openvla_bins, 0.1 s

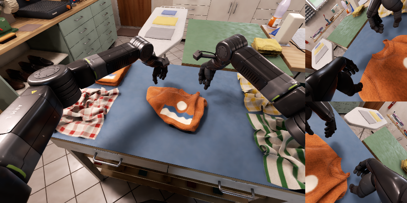R 238 -80 674, 2 80 60, -6 -60 80, 34, tips 15 23 124, 21 71 125, 4 71 125, -13 72 122, -28 74 109. L 33 -110 725, -1 70 72, -63 55 -55, 34, tips 15 -23 124, 21 -72 125, 4 -72 125, -12 -72 122, -28 -75 110. Base. Head 9 46. Camera 1397, -1 -67 -74

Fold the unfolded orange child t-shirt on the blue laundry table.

125 129 132 126 130 129 90 128 128 128 128 128 128 128 128 128 128 128 128 128 128 128 130 130 132 128 127 129 92 128 128 128 128 128 128 128 128 128 128 128 128 128 128 128 128 128 128 128 128
